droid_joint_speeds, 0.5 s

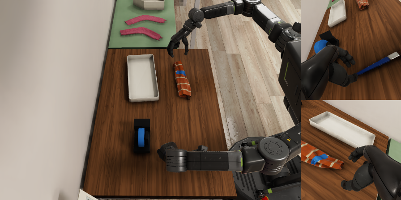R joints 110 77 -104 89 110 -48 4, 544 -399 65, -5 34 -94, 99 14 0, 62, tips 15 8 124, 23 85 125, 7 85 125, -10 40 66, -21 39 60. L joints 100 33 -94 37 131 -83 -70, 636 266 58, -14 -4 -99, -26 96 0, 24, tips 15 -27 125, 24 -66 125, 6 -66 125, -10 -40 65, -21 -39 59. Torso joints 183. Base. Camera 746 867 1078, -2 -68 -74, -100 5 -1

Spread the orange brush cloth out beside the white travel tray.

[0.03, -0.03, -0.01, 0.08, -0.15, 0.02, 0.16, 0.52, 0.000, 0.023, 0.000, 0.000, -0.019, 0.000, 0.000, -0.019, 0.000, 0.000, 0.000, 0.000, 0.000, 0.000, 0.000, 0.13, 0.26, -0.14, 1.04, -0.13, 0.71, 1.12, 0.75, 0.000, 0.000, 0.000, 0.000, 0.000, 0.000, 0.000, 0.000, 0.000, 0.000, 0.000, 0.000, 0.000, 0.000, 0.000, 0.000, 0.000, 0.000, 0.000]
